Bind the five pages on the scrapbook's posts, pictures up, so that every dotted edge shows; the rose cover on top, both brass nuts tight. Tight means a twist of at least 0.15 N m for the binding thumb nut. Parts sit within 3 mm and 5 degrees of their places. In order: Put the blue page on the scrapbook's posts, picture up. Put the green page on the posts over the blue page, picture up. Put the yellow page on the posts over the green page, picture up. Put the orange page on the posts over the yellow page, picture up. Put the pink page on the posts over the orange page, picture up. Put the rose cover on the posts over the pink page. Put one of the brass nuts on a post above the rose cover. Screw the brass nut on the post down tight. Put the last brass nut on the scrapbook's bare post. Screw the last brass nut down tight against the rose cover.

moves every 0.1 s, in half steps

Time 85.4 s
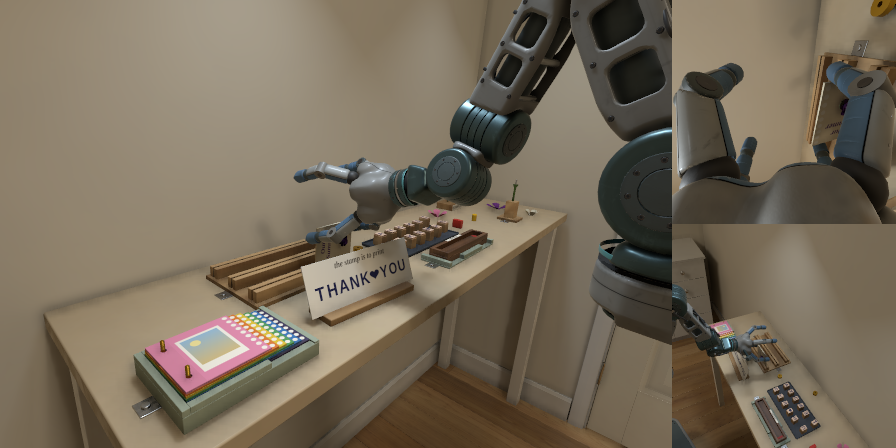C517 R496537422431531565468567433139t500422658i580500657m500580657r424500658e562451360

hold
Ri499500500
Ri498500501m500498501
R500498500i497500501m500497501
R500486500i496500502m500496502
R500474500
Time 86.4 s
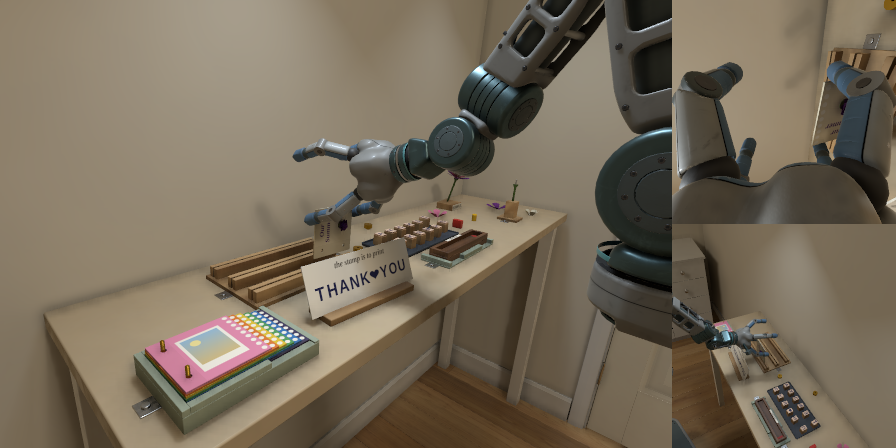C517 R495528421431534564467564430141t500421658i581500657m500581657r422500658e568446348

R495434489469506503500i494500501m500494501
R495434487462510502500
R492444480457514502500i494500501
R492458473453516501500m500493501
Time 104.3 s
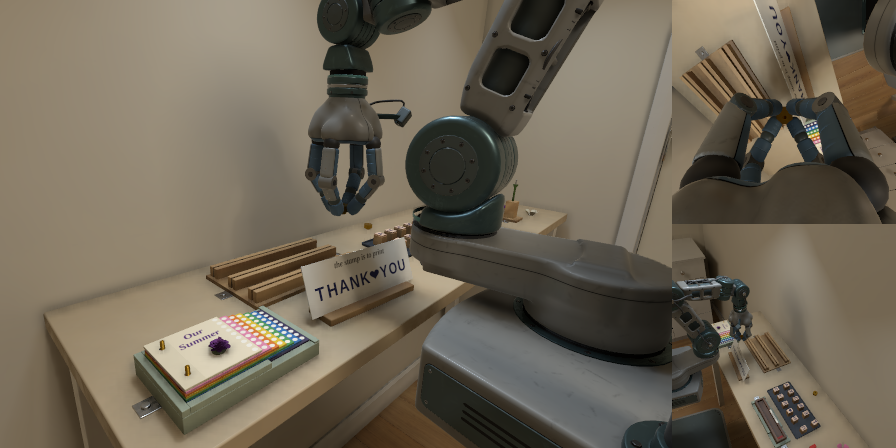C517 R499530391501600500462500407016t500484657i518500657m500519657r483500657e557448352

R440516406498426501500e488496505
R440516406499426502500e479492511
R439518408499426502500e468490512
R441516408499426502500
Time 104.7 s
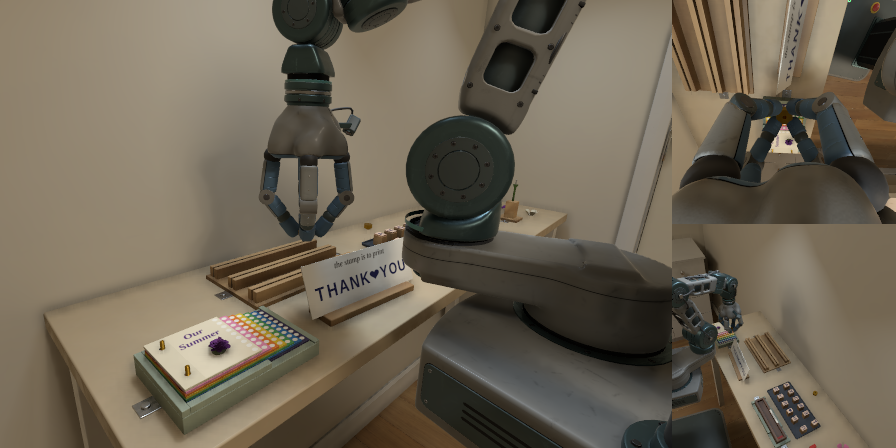C517 R486534371500600500517500401016t500484657i518500657m500519657r483500657e553446354

R440516406498426501500
R440516406498428499500
R439518408499428502500
R441518408499428502500
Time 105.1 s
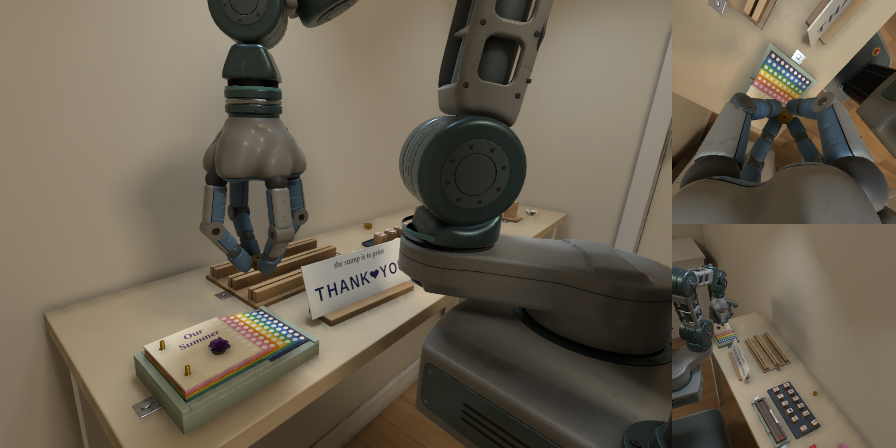C517 R474538350501600500566500425016t500484657i518500657m500519657r483500657e539443355

R447520418499434502500
R453522428499444502500
R461522442498454501500
R470522455498464501500
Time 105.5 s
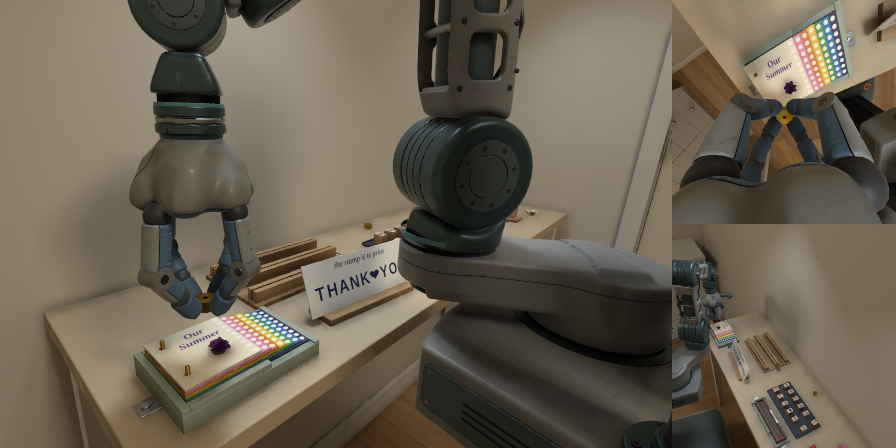C517 R464543334501600500592499460016t500484657i518500657m500519657r483500657e525443350

R480520472499476502500
R490518485499488502500
R495512495
R498506499500498500500
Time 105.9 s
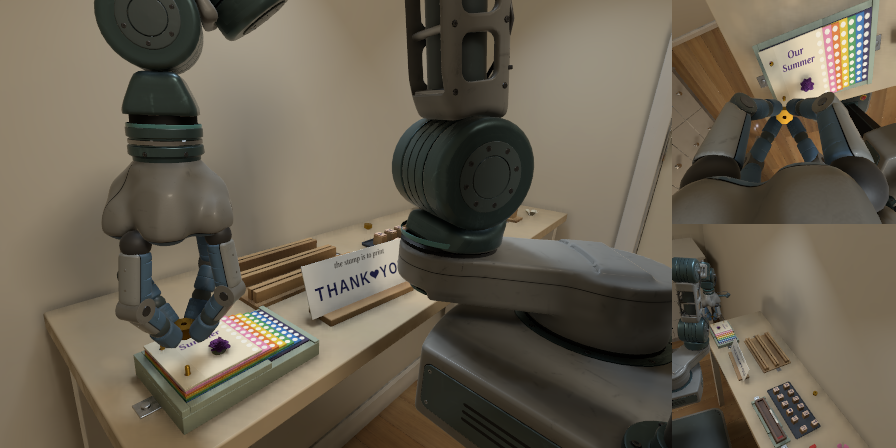C517 R461546330500600500596500471016t500484657i518500657m500519657r483500657e520444347

R500500500
R500498500499500502500
hold
R502500501
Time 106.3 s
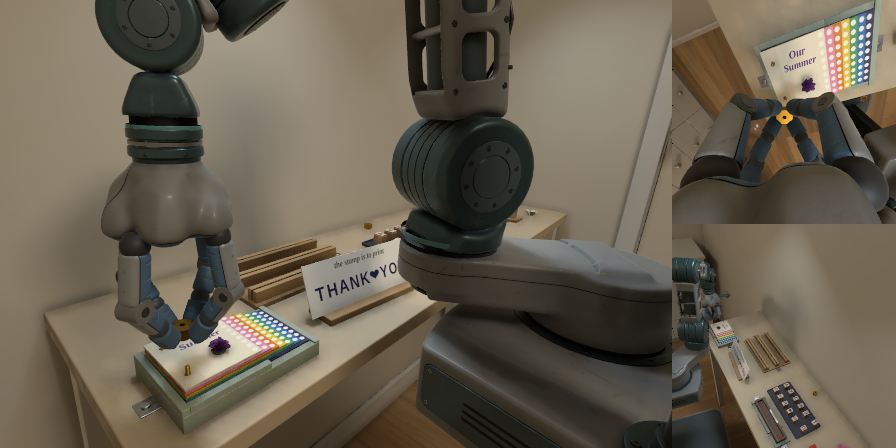C517 R461546330500600500596500472016t500484657i518500657m500519657r483500657e520444348

hold
R500502500
R499508502
R499518504
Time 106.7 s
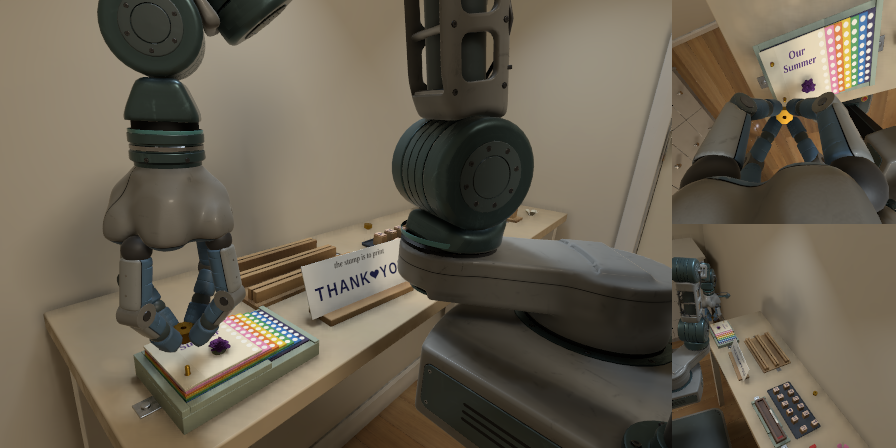C517 R461547330500600500596500472016t500484657i518500657m500519657r483500657e520444348

R499524504
R501526502
R501520502
R500514500
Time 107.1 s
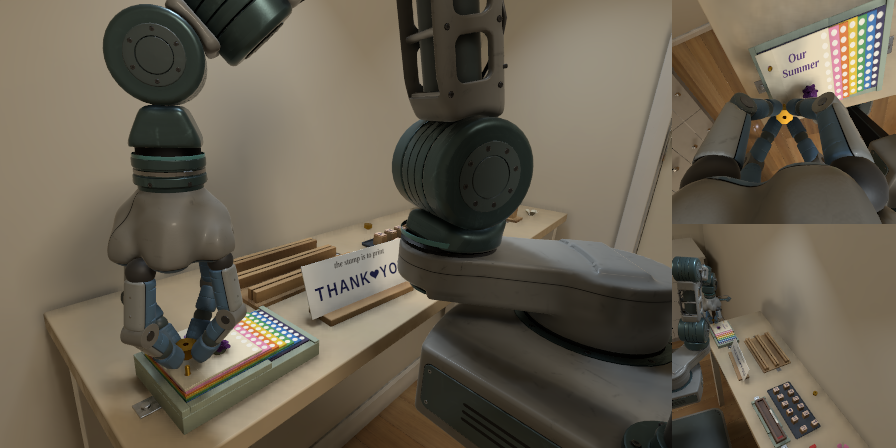C517 R461553331500600500596500472016t500484657i518500657m500519657r483500657e517445347

R500508500
hold
hold
hold
R500502500
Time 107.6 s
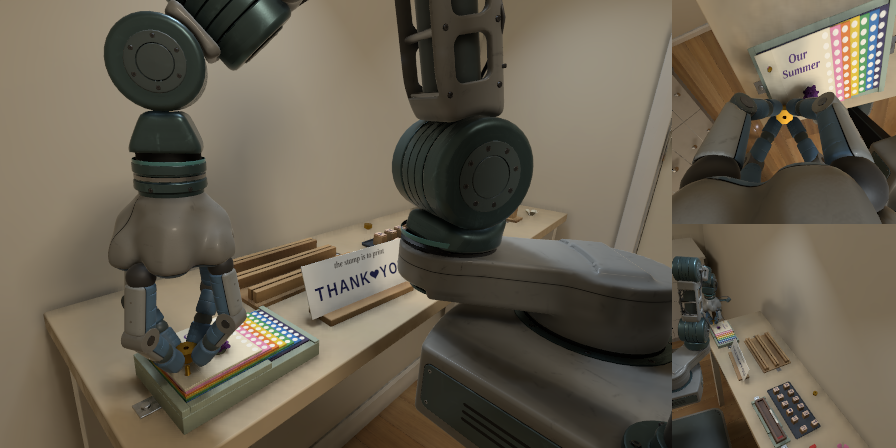C517 R461554331500600500596500472016t500484657i518500657m500519657r483500657e516445347

R500504500
R500506500
R500506500
R500508500
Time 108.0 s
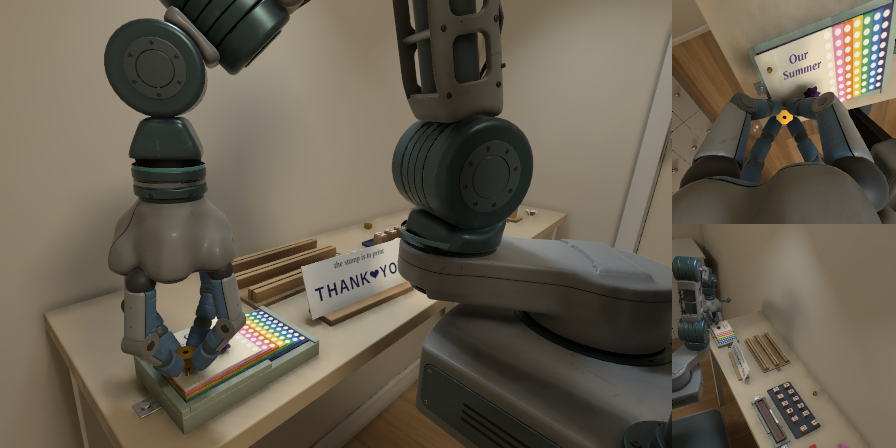C517 R460555331500600500596500472016t500484657i518500657m500519657r483500657e515445347

R499508502
R499506502
R500506500
R500506500
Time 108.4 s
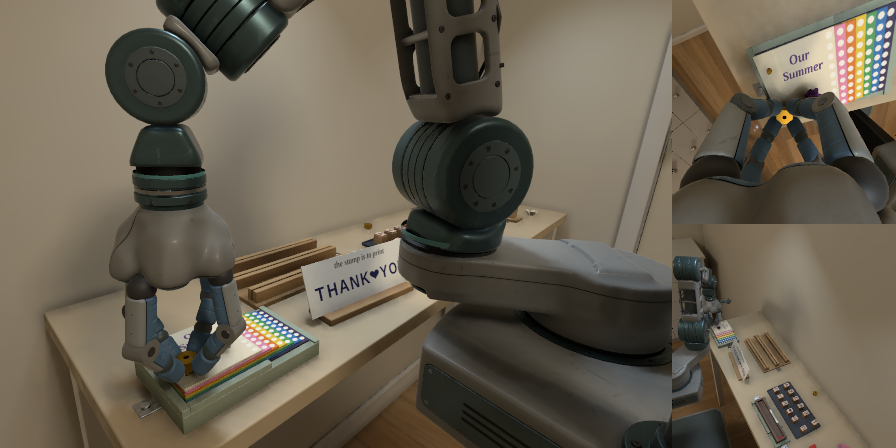C517 R460556331500600500596500472016t500484657i518500657m500519657r483500657e514445346

R500508500t500510495m500482490
hold
R500500500
R499500502
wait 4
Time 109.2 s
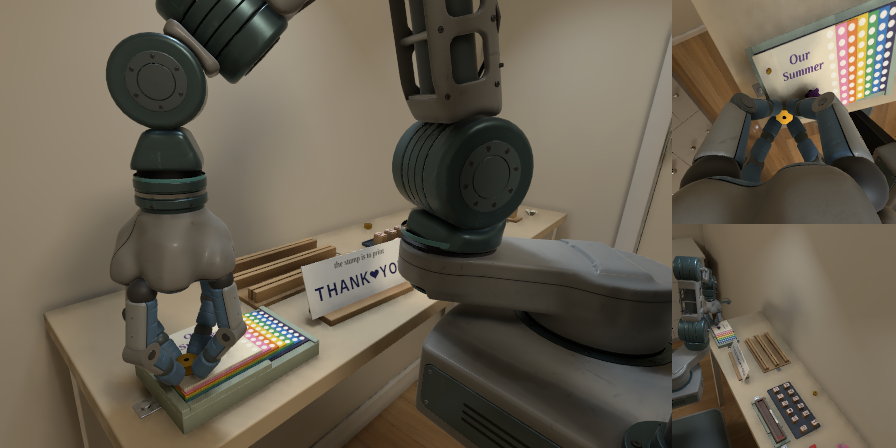C517 R460557330500600500596500472016t500484657i517500657m500519657r482500657e514445346

R499500502498546499500
R501500502498590499500
R501500502500610500500
R501500502500614500500
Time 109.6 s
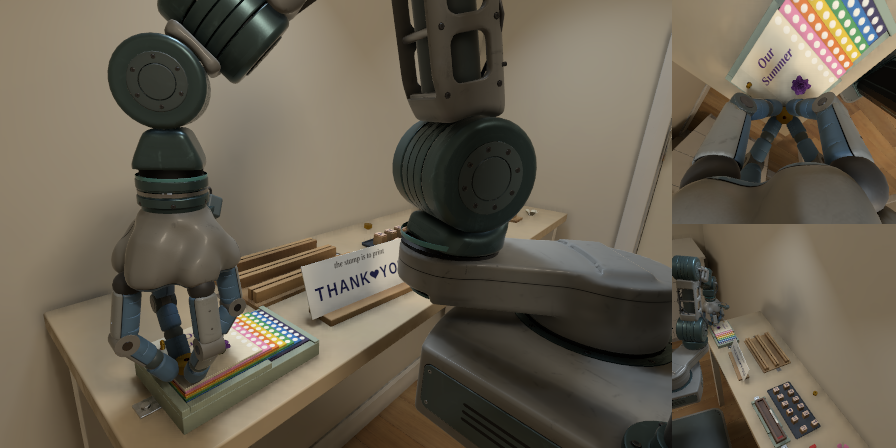C517 R461557331499600499561500421016t500484657i517500657m500519657r482500657e514445345

R501500502500614500500
R501500502501612498500
R501500502501612498500
R502500501500614500500e504498476
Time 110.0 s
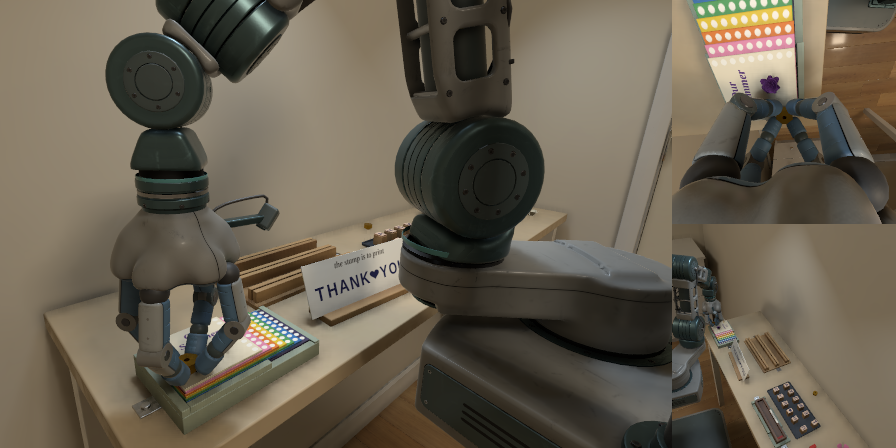C517 R461557331500600500493500400016t500484657i517500657m500519657r482500657e515445341

R502500501500614500500
R502500501500612500500
R502500501500612500500
R502500501500612500500
